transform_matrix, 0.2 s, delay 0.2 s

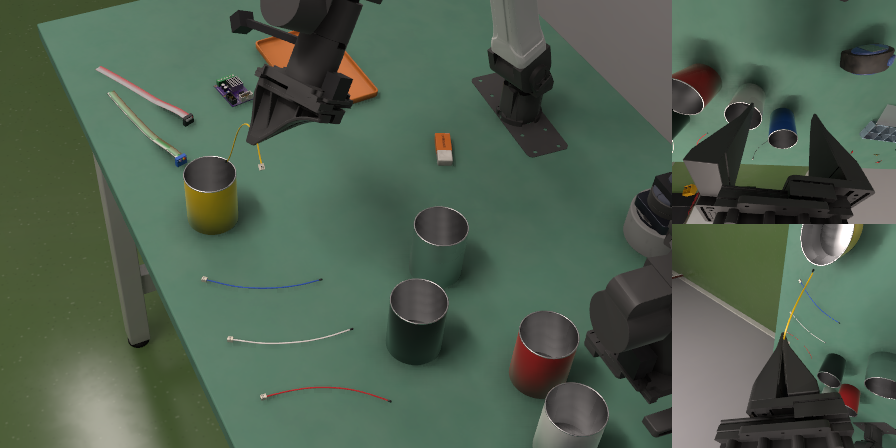R 534 -162 209, 48 30 -82, -73 -38 -57, 0. L 231 314 152, 5 5 -100, -1 100 5, 75. Camera 817 749 1054, -28 -63 -72, -93 37 3
right matrix: 0.486 -0.729 0.482 0.534 -0.873 -0.381 0.304 -0.162 -0.038 -0.569 -0.822 0.209; gripper: 0.000
left matrix: -0.999 -0.011 0.053 0.231 -0.008 0.999 0.052 0.314 -0.053 0.051 -0.997 0.152; gripper: 0.075

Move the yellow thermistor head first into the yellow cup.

right matrix: 0.502 -0.728 0.467 0.554 -0.864 -0.395 0.312 -0.199 -0.043 -0.560 -0.827 0.211
left matrix: -0.999 -0.011 0.052 0.231 -0.008 0.999 0.052 0.314 -0.053 0.051 -0.997 0.152
